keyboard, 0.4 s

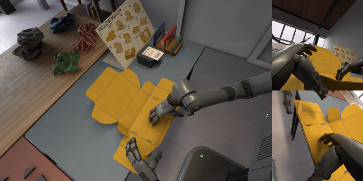R 82 767 323, 23 97 -2, -96 22 -14, 96, tips 19 -27 115, 31 119 115, 6 125 115, -19 120 113. L -25 720 179, 12 34 93, 81 51 -29, 96, tips 19 24 117, 30 -116 117, 6 -117 118, -19 -117 114. Base. Camera 794, -8 83 55, 100 10 0

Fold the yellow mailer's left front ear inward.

R> thumb -1 5 2 index 0 -3 1 middle 0 -3 0 ring 1 -4 3 L> a34 r22 w30 i3 e4 j5
